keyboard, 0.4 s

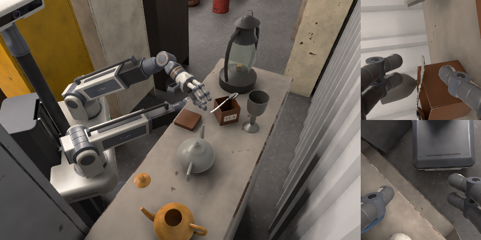R -85 1111 839, -41 88 -24, -30 12 95, 59, tips 0 -39 146, 12 37 147, -12 37 147. L 65 680 691, 59 25 -76, -7 96 26, 40, tips 0 29 146, 12 -28 147, -12 -28 147. Camera 2069, -3 74 67, 100 4 0

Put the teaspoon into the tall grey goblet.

L> d12 f5 s4 x9 thumb 0 -5 0 index 0 5 0 middle 0 5 0
